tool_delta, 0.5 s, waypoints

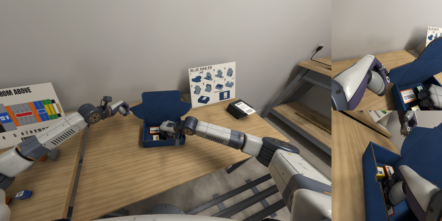R -12 600 380, -16 98 9, -86 -19 48, 0, tips 21 45 80, 17 46 124, 6 43 74, -10 40 66, -22 39 60. L -190 468 454, 72 68 11, 15 0 -99, 0, tips 21 -44 80, 17 -48 124, 6 -44 74, -10 -40 66, -22 -39 60. Base. Head 0 45. Camera 616, 0 71 71, 100 0 0

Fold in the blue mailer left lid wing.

R499497507501500500500t499499500i498508502m500500500r500500500l500500500 L522567536518505498500t500500499i500496502m500500499r500500500l500501500 B500500500
